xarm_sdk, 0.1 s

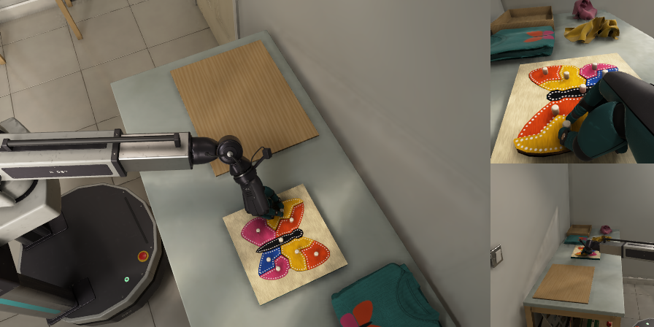R 665 -463 36, 54 -34 -77, -56 -83 -3, 0, tips 17 40 122, 16 63 122, 7 34 79, -8 30 71, -17 31 63. Camera 423 -742 1037, 21 41 -89, 86 -52 -3
arm.set_servo_cartesian([665.4, -462.5, 36.4, -177.8, -39.8, -35.5])
arm.set_gripper_position(0)
arm.move_thumb(16.8, 39.5, 121.6)
arm.move_index(16.0, 62.6, 122.3)
arm.move_middle(6.7, 34.0, 78.6)
arm.move_ring(-8.3, 29.6, 71.5)
arm.move_little(-17.1, 30.9, 63.4)

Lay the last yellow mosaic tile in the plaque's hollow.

arm.set_servo_cartesian([664.4, -462.4, 32.4, -177.7, -39.7, -35.5])
arm.set_gripper_position(2)
arm.move_thumb(16.2, 42.5, 120.5)
arm.move_index(16.4, 59.8, 121.6)
arm.move_middle(6.7, 34.2, 79.2)
arm.move_ring(-8.5, 29.6, 69.9)
arm.move_little(-16.8, 31.1, 64.6)
